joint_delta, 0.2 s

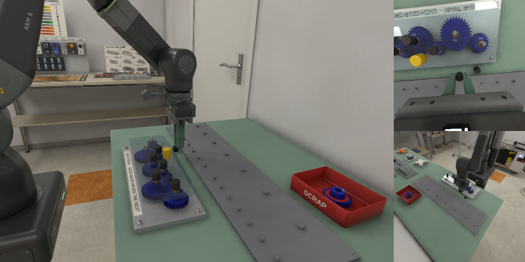R joints -18 34 99 0 47 19, 491 70 42, 1 0 -100, 2 100 0, 17. Torso joints 391. Base. Camera 310 -550 323, 33 87 -35, 94 -34 3

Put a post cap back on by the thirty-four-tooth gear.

R489444518500540510483 B500500500
